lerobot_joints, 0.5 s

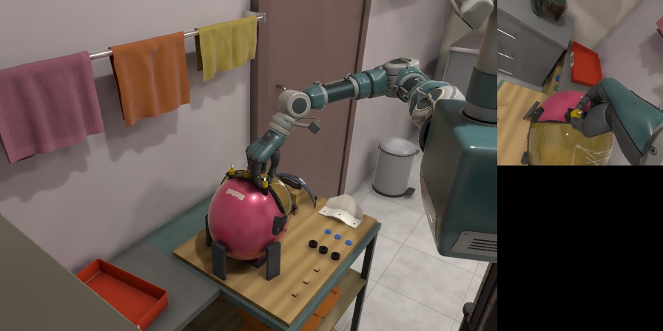R joints 43 85 -53 118 95 -48 -22, 442 -270 1062, 1 0 -100, 67 74 1, 5, tips 15 32 124, 16 60 125, 6 44 70, -10 40 62, -21 39 56. Torso joints 823. Base. Camera 308 642 1639, 17 -85 -50, -98 -19 0
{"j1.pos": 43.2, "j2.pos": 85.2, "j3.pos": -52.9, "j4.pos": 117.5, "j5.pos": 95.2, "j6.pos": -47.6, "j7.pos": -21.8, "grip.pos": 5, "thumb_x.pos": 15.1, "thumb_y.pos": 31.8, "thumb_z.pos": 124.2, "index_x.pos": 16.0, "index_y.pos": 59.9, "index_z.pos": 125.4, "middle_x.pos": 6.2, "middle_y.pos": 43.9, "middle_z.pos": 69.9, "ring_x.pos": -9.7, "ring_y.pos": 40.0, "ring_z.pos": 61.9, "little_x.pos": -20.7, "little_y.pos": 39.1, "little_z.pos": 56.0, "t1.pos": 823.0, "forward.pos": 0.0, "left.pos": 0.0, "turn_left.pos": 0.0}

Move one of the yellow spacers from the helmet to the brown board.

{"j1.pos": 46.2, "j2.pos": 86.2, "j3.pos": -49.8, "j4.pos": 118.6, "j5.pos": 98.0, "j6.pos": -52.6, "j7.pos": -20.5, "grip.pos": 0, "thumb_x.pos": 15.3, "thumb_y.pos": 34.4, "thumb_z.pos": 123.7, "index_x.pos": 15.9, "index_y.pos": 57.1, "index_z.pos": 124.5, "middle_x.pos": 6.3, "middle_y.pos": 43.9, "middle_z.pos": 69.7, "ring_x.pos": -9.7, "ring_y.pos": 40.8, "ring_z.pos": 61.9, "little_x.pos": -21.2, "little_y.pos": 40.1, "little_z.pos": 55.7, "t1.pos": 823.0, "forward.pos": 0.0, "left.pos": 0.0, "turn_left.pos": 0.0}
